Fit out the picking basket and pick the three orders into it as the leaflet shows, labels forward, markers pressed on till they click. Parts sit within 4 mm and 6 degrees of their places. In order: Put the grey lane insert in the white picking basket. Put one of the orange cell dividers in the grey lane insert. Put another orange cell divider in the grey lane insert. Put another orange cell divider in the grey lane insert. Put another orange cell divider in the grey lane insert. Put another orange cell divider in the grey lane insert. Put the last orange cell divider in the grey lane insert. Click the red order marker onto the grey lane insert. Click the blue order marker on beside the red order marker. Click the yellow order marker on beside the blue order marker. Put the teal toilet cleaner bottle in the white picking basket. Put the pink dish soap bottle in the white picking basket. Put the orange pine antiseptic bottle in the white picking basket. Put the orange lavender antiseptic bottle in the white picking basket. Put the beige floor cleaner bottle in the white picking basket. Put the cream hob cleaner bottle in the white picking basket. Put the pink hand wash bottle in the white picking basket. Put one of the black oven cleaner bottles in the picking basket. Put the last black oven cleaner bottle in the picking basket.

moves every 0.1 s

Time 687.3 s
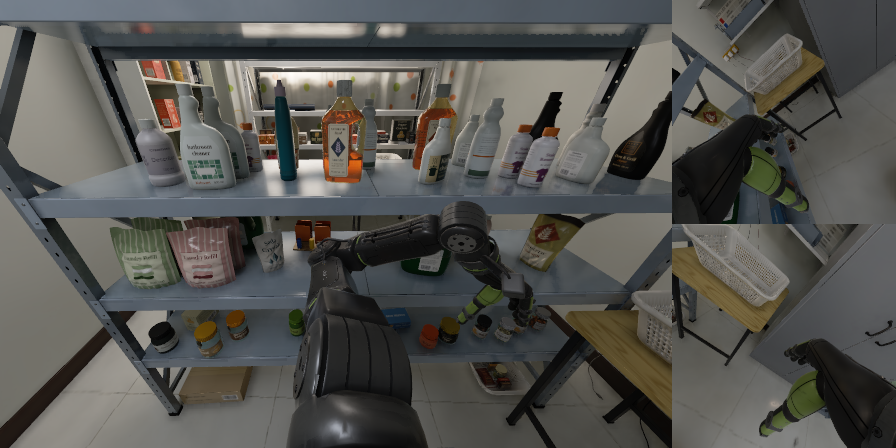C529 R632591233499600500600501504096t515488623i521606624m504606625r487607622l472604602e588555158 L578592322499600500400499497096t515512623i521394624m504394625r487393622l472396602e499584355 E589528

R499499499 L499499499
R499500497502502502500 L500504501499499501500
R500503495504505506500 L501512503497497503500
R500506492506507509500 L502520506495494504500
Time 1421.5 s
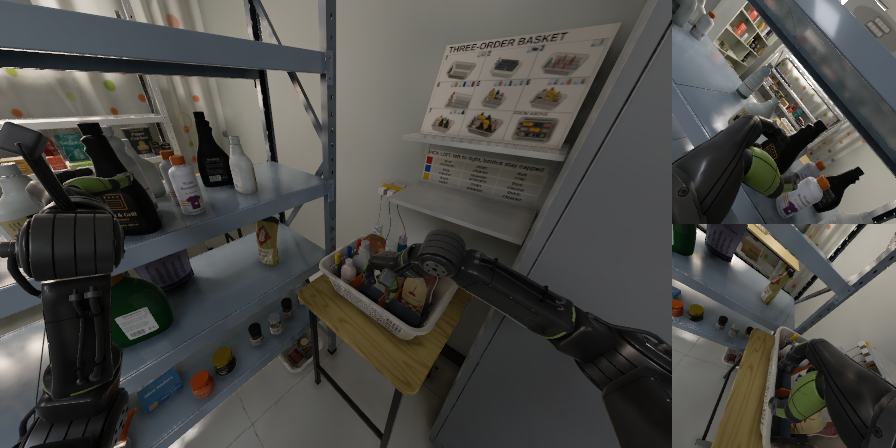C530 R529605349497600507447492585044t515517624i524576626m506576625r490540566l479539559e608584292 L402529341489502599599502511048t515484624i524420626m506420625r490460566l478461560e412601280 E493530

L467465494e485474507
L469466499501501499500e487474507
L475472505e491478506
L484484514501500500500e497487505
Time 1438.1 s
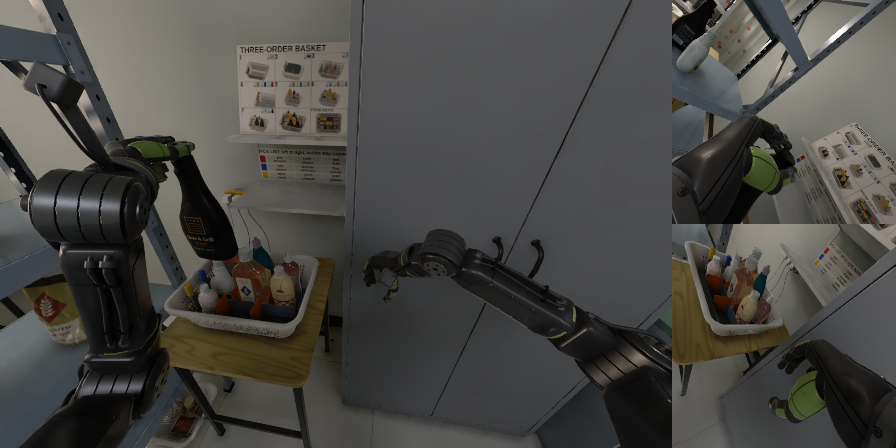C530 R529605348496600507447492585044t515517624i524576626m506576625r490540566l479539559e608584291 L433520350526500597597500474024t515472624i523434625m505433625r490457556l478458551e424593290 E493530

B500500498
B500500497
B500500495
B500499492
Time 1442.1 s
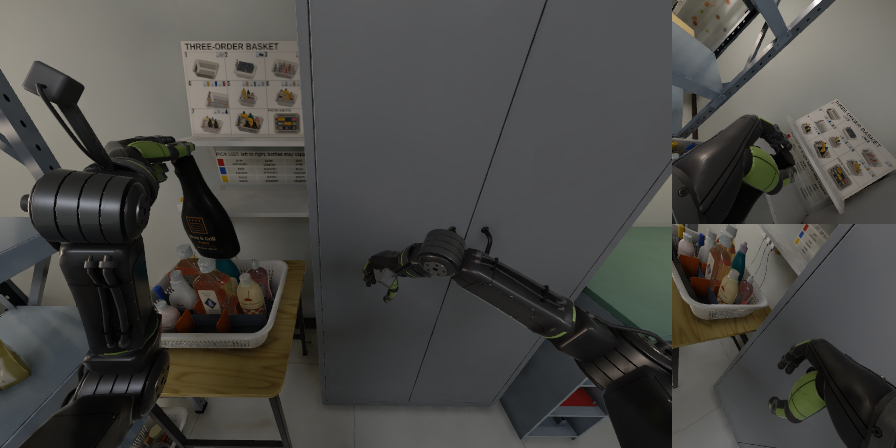C530 R529605348497600507447492585044t515517624i524576626m506576625r490540566l479539559e608584291 L433520350526500597597500474023t514473624i523434625m506433625r490457556l478458551e424593290 E493530

hold
hold
hold
hold
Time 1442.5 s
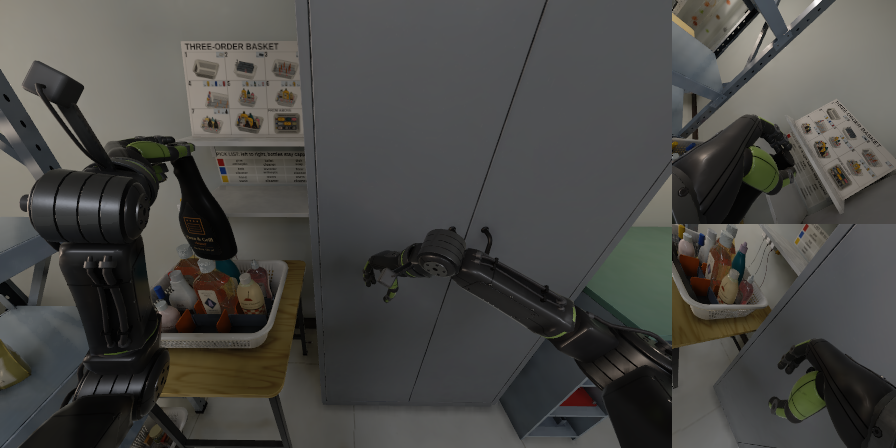C530 R529605348497600507447492585044t515517624i524576626m506576625r490540566l479539559e608584291 L433520350526500597597500474023t514473624i523435625m506433625r490457556l478458551e424593290 E493530

hold
hold
hold
hold
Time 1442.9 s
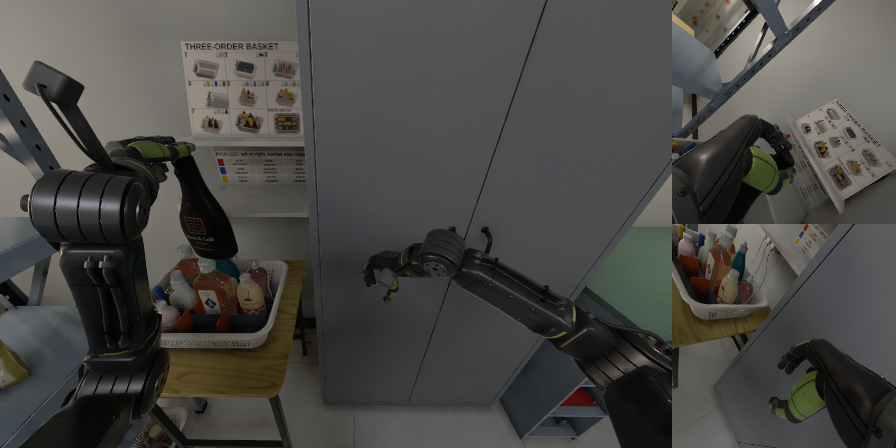C530 R529605348497600507447492585044t515517624i524576626m506576625r490540566l479539559e608584291 L433520350526500597597500474023t514473624i523435625m506433625r490457556l478458551e424593290 E493530

Lt505482495i499511497
hold
hold
hold
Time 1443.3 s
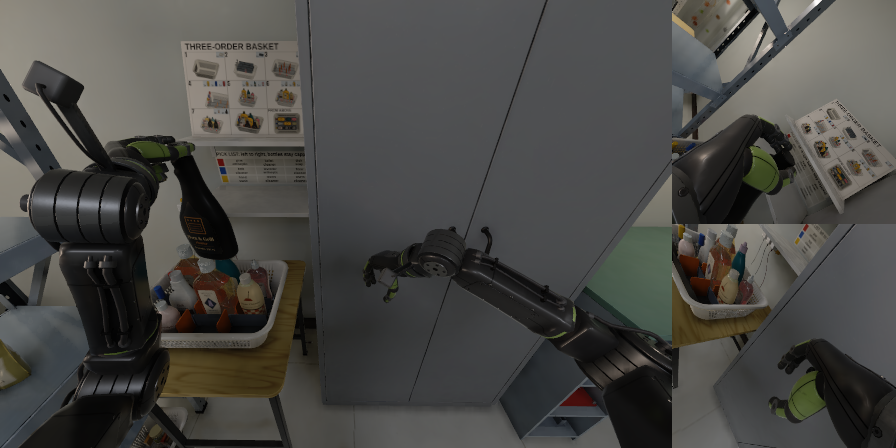C530 R529605348497600507447492585044t515517624i524576626m506576625r490540566l479539559e608584291 L433520350526500597597500474023t514473624i524435625m506433625r490457556l478458551e424593290 E493530

hold
L498501498
L496504499500499500500
L492509500500498500500
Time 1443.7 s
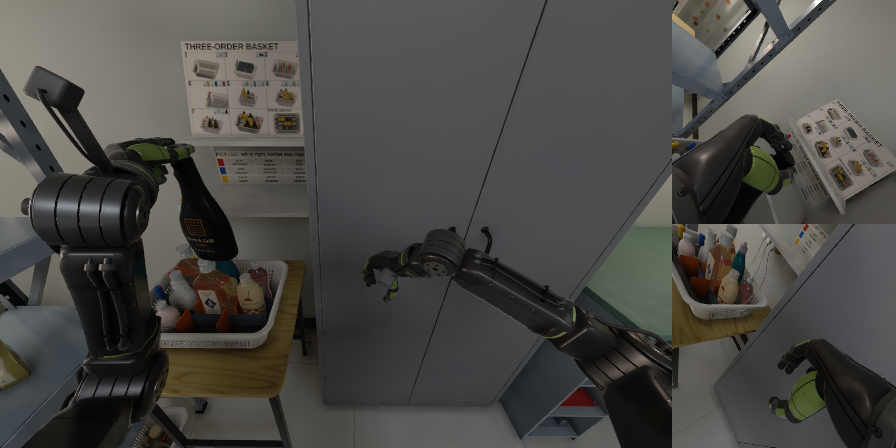C530 R529605348496600507447492585044t515517624i524576626m506576625r490540566l479539559e608584291 L433521350525500597597500475023t514473624i524435625m506433625r490457556l478458551e424594290 E493530

L489513500500497500500
L486518500500497500500
L484523501500496500500
L480529501500495500500t506482495e489526477
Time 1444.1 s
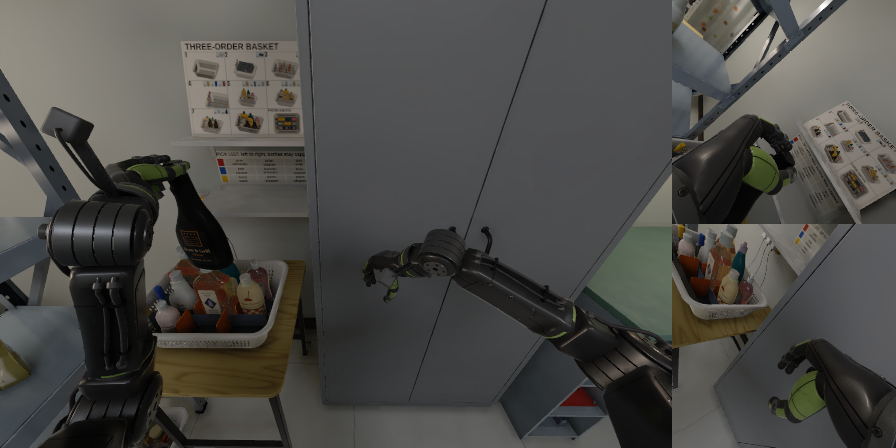C530 R529605348496600507447492585044t515517624i524576626m506576625r490540566l479539559e608584291 L427530351521501598598500479023t514473624i524435625m506433625r490457556l478458551e422602284 E493530

L477533502500495500500e487527473
L475537502500494501500e490528470
L474538502499494501500e493526469
L474538503499494500500e494523470
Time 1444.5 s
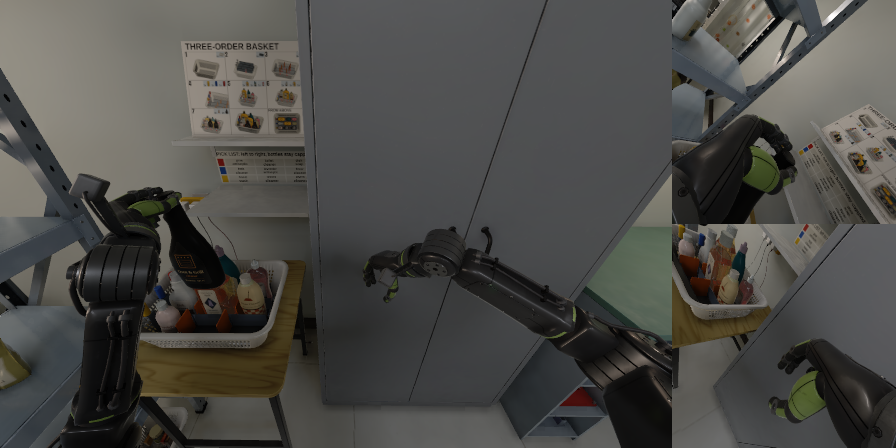C530 R529605348496600507447492585044t515517624i524576626m506576625r490540566l479539559e608584291 L416547352512501599599501488023t516473624i524435625m506434624r490457556l478458551e417614271 E493530

L475538504500493500500e496521471
L476538504500494500500e498518473
L478536505500495500500e501515477
L480536508500495500500e503512481
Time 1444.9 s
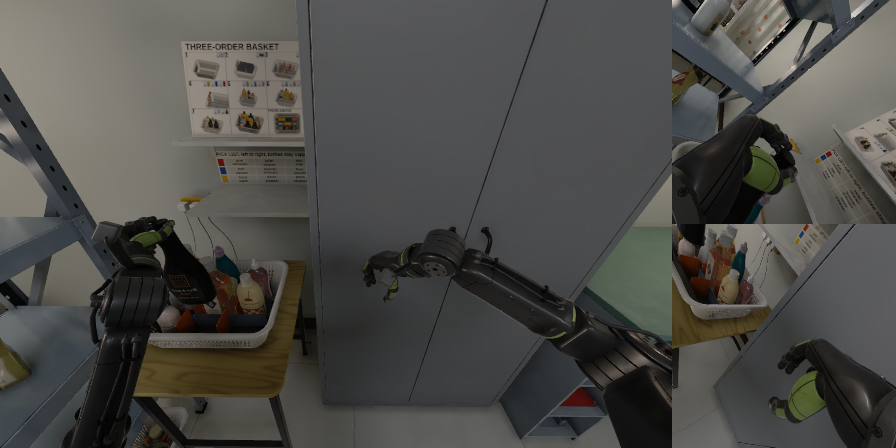C530 R529605348497600507447492585044t515517624i524576626m506576625r490540566l479539559e608584291 L405564355503502600600501496023t516473624i524435625m506434624r490457556l478458551e416622259 E493530

L483534510500495500500e505510486
L486532511499496500500e506508491
L489530512499497500500e507506495
L493524512500498500500e507504499
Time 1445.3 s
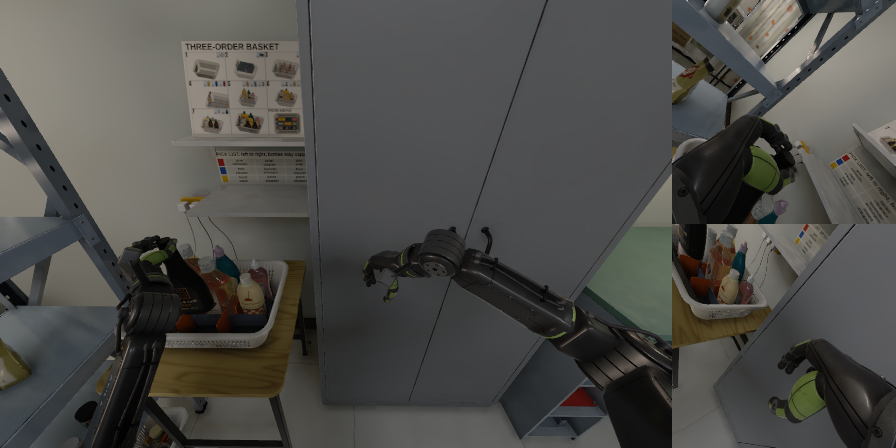C530 R529605349497600507447492585044t515517624i524576626m506576625r490540566l479539559e608584292 L397580361498503600600502502023t515473624i524435625m506434624r490457556l478458551e419626254 E493530

L495519511e506502502
L497514510500499500500e505501503
L499510508e505500504
L500506506e504499504
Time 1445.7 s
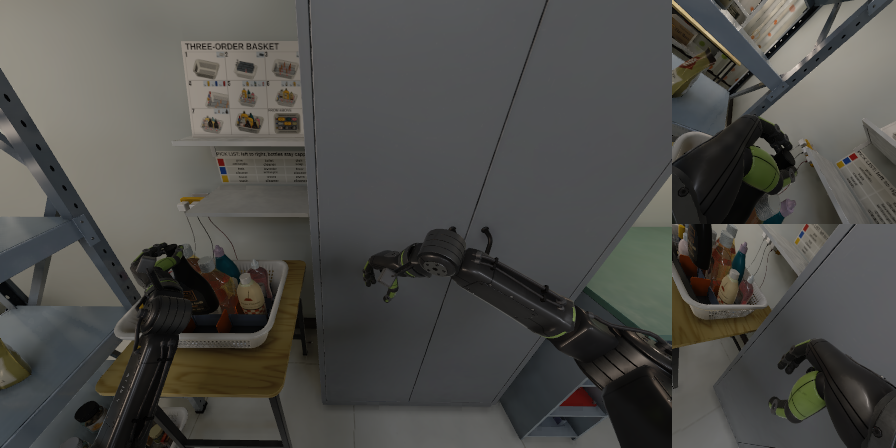C530 R529605348497600507447492585044t515517624i524576626m506576625r490540566l479539559e608584291 L396588366496502600600502504023t516473624i524435625m506434624r490457556l478458551e421627254 E493530

L500503503e502499503
Le501499502
L501498499
hold
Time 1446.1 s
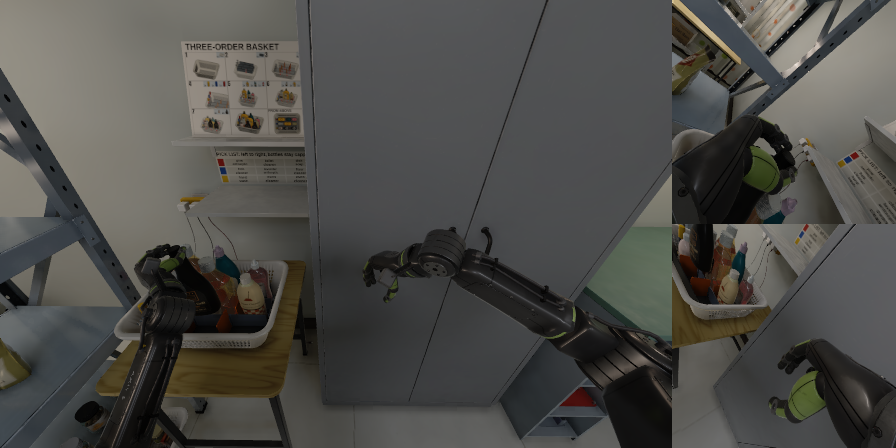C530 R529605348497600507447492585044t515517624i524576626m506576625r490540566l479539559e608584291 L396589367496502600600502504023t516473624i524435625m506434624r490457556l478458551e422627254 E493530

hold
hold
Lt503482495
hold
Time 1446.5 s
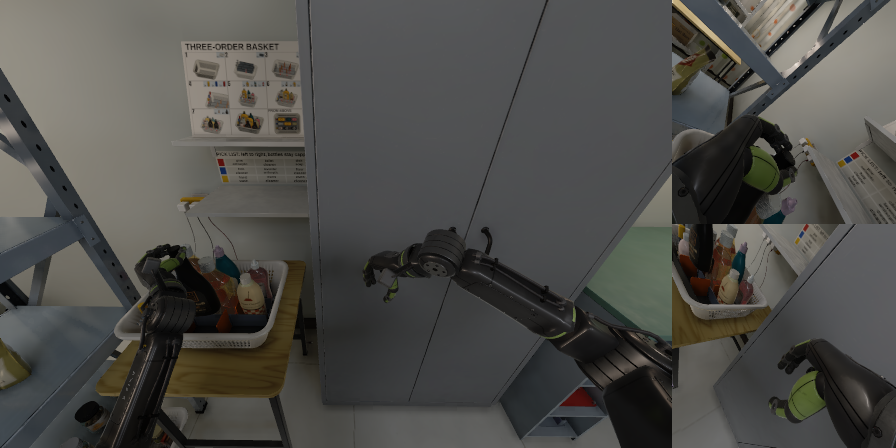C530 R529605348497600507447492585044t515517624i524576626m506576625r490540566l479539559e608584291 L396589367496503600600502504023t515473624i524435625m506434624r490457556l478458551e422627254 E493530

L501497499
hold
hold
hold
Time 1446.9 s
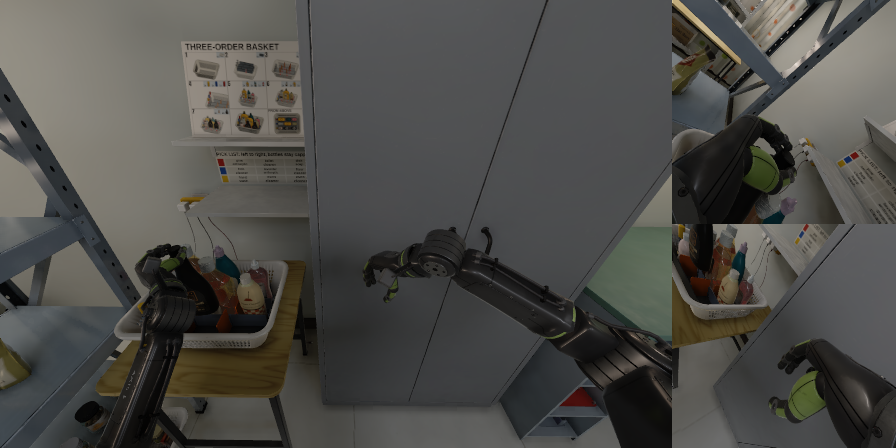C530 R529605348497600507447492585044t515517624i524576626m506576625r490540566l479539559e608584291 L396589367496503600600502504023t514473624i524435625m506434625r490457556l478458551e422627255 E493530

hold
L501498497500500501500
L502498496500500502500
L502498496501500502500
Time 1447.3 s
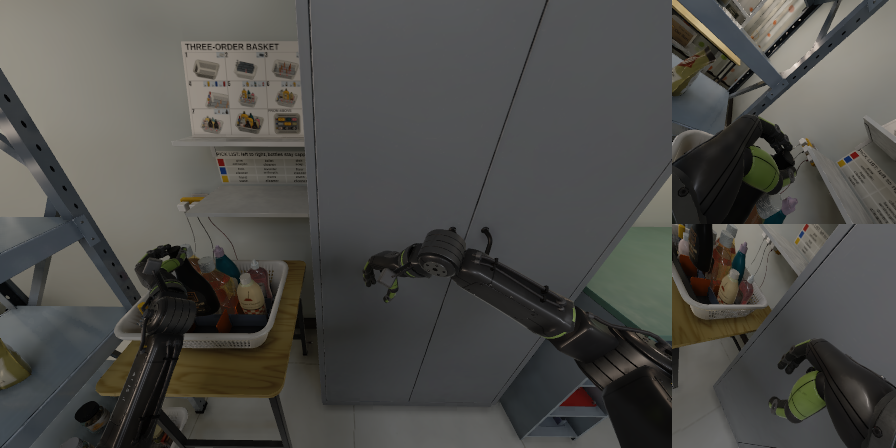C530 R529605348497600507447492585044t515517624i524576626m506576625r490540566l479539559e608584291 L396589366496503600600503504022t514473624i524436625m506434625r490457556l478458551e422627254 E493530

L502498496501500502500
L503498496500500502500t505482495
L503498496500500502500
L502499495500500502500
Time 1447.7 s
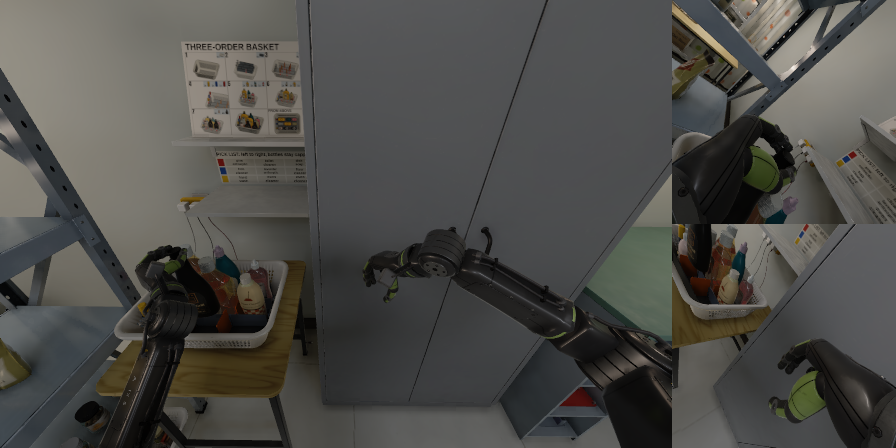C530 R529605348497600507447492585044t515517624i524576626m506576625r490540566l479539559e608584291 L397589365496502600600506504022t515472624i524437625m506433625r490457556l478458551e422628253 E493530

L502499496501500502500
L502498497
L501497498
hold
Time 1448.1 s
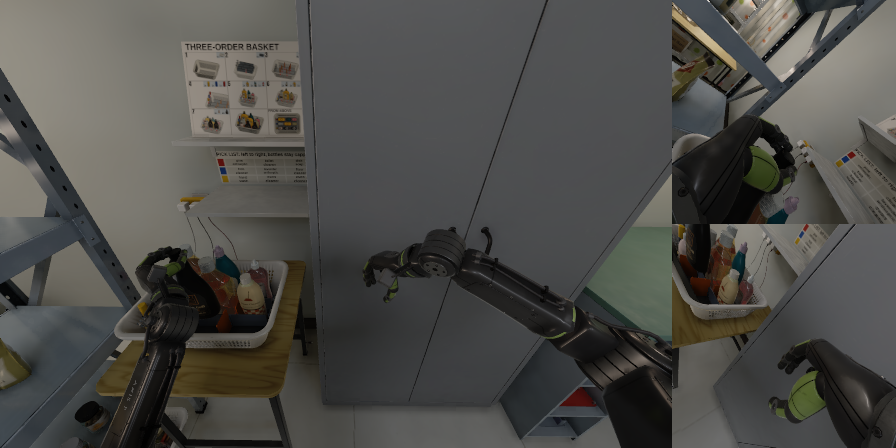C530 R529605348497600507447492585044t515517624i524576626m506576625r490540566l479539559e608584291 L398590364496501600600508504021t516472624i524437625m506433625r490457556l478458551e422628252 E493530

hold
L500498499500500501500
L500498499500500502500
L501498499500500502500
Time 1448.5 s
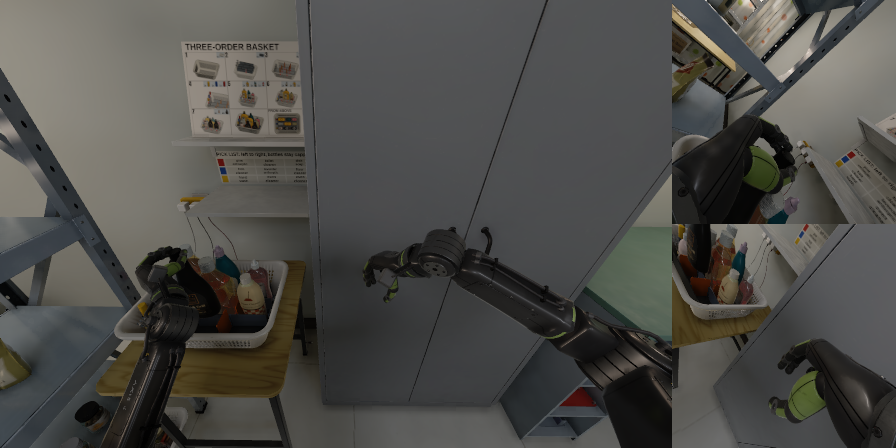C530 R529605348497600507447492585044t515517624i524576626m506576625r490540566l479539559e608584291 L398590365496501600599509504021t516472624i524437625m506433625r490457556l478458551e422628251 E493530

L501497499500500502500
L500498499500499502500
L500498499501499503500
hold
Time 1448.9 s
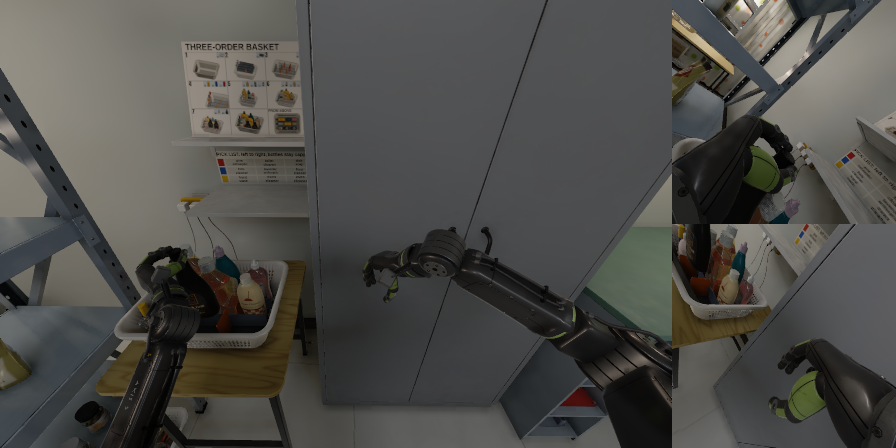C530 R529605348497600507447492585044t515517624i524576626m506576625r490540566l479539559e608584291 L398590365495501600599513505021t516472624i524437625m506433625r490457556l478458551e422628251 E493530

L501498499500500502500
L501498499500499502500t502483495i498507498m501509497
L500498498500499502500
hold
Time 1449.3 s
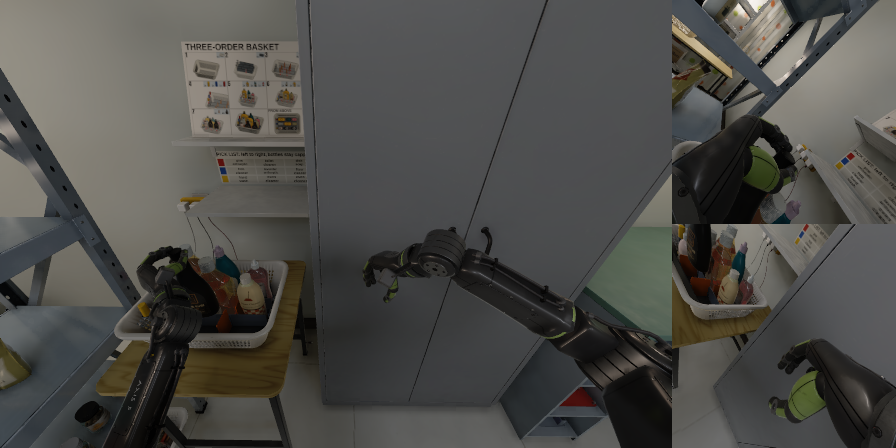C530 R529605348497600507447492585044t515517624i524576626m506576625r490540566l479539559e608584291 L398590365494501600599516506021t516472624i523437625m506433625r490457556l478458551e423628251 E493530

hold
hold
hold
hold
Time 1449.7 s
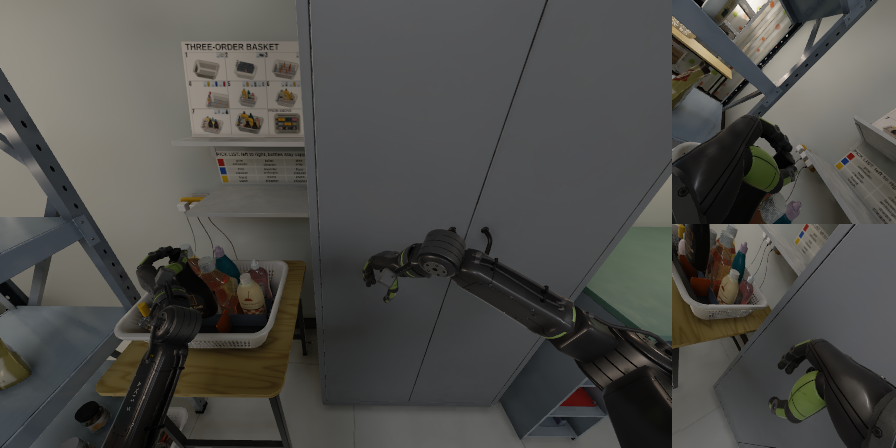C530 R529605348497600507447492585044t515517624i524576626m506576625r490540566l479539559e608584291 L398590365494501600599516506021t516472624i523437625m507433625r490457556l478458551e423629251 E493530

hold
hold
Lt501483495
hold
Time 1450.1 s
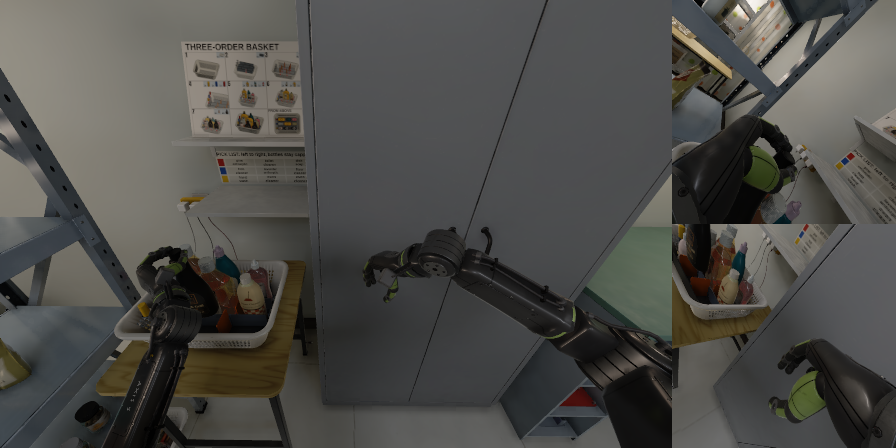C530 R529605348497600507447492585044t515517624i524576626m506576625r490540566l479539559e608584291 L398590365494501600599516506021t516472624i523437625m507433625r490457556l478458551e423629251 E493530

L500498499
L498500499
L497503499e496500499
L497506499500501500500e496500497
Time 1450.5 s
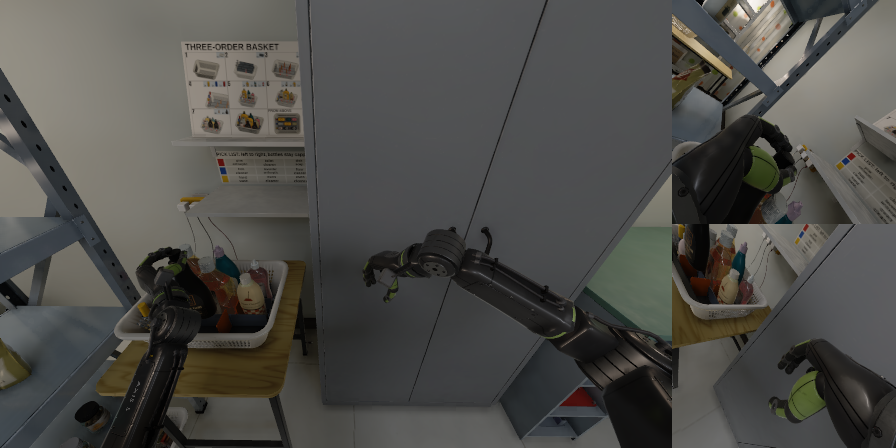C530 R529605348497600507447492585044t515517624i524576626m506576625r490540566l479539559e608584291 L397591365494501600599516506021t515472624i523437625m507433625r490457556l478458551e422628251 E493530

L497510499e499501496
L497513499e501502496
L498517499e503503495
L499520499501500501500e505504495
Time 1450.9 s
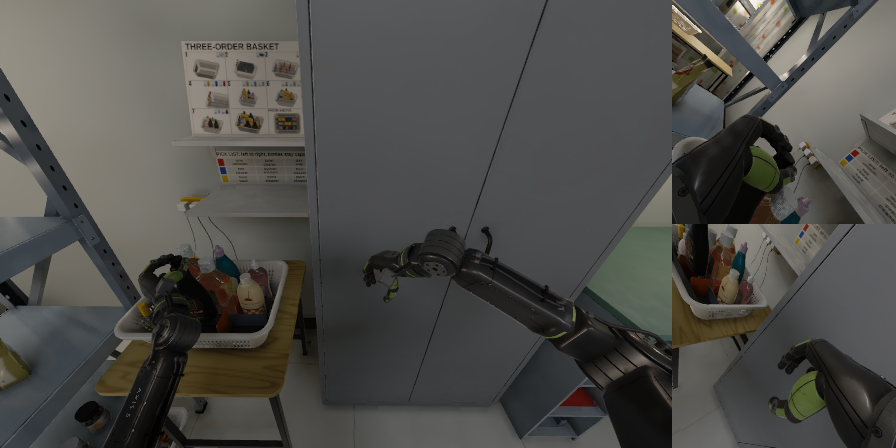C530 R529605348497600507447492585044t515517624i524576626m506576625r490540566l479539559e608584291 L396597365495501600599516505021t515472624i523437625m507433625r490457556l478458551e422629248 E493530

L500523499e506504494
L502523499500500502500
L503521499
L504520499500500501500
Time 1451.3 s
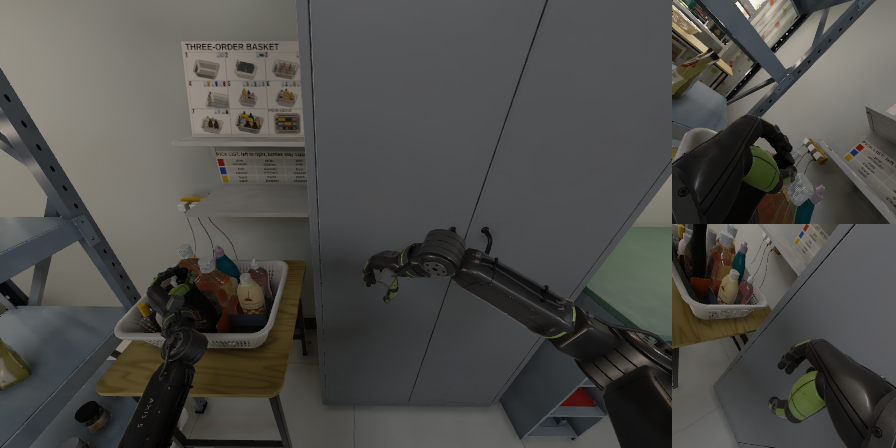C530 R529605349497600507447492585044t515517624i524576626m506576625r490540566l479539559e608584292 L396608365495501600598518505021t515472624i523437625m507433625r490457556l478458551e425631246 E493530

L504515499500500501500
L503511498500500502500
L502507498
L502505499
